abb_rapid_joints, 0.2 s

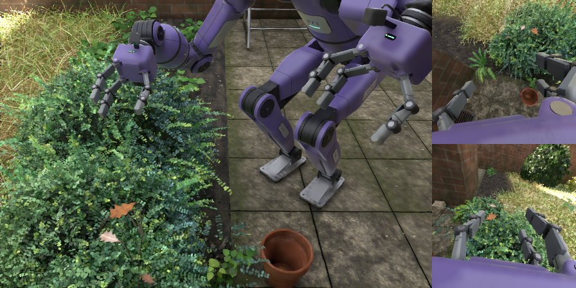R joints 45 37 14 131 52 -57 172, 681 -148 592, 77 55 -33, 57 -82 -1, 84. L joints -11 79 77 144 -96 67 28, 531 311 702, 64 -19 -75, -30 -95 -2, 128. Torso joints 31. Camera 1010 504 1024, -55 -56 -62, -71 70 0
T_ROB_R: MoveAbsJ [44.8,37.3,13.8,131.0,51.7,-56.7,171.8], vmax, fine, tool0;
T_ROB_R: g_MoveTo 84.4;
T_ROB_L: MoveAbsJ [-10.5,79.3,77.2,144.0,-95.7,67.2,27.8], vmax, fine, tool0;
T_ROB_L: g_MoveTo 128.0;
Set_torso [31.2];

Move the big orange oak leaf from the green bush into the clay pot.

T_ROB_R: MoveAbsJ [54.2,23.9,10.4,129.8,35.5,-70.3,172.6], vmax, fine, tool0;
T_ROB_R: g_MoveTo 76.4;
T_ROB_L: MoveAbsJ [-10.5,79.2,77.1,144.0,-95.7,67.1,27.6], vmax, fine, tool0;
